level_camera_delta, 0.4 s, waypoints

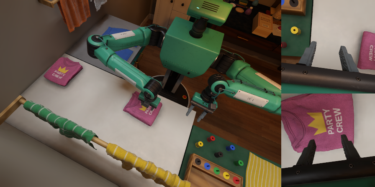R 110 778 357, 2 100 3, 88 0 -48, 55. L 334 678 262, -21 90 -39, -87 1 50, 50. Base. Camera 1664, 8 87 49, 100 -9 0

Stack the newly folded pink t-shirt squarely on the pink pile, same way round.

R531512501496500503500 L547497441496502502500 B500500500
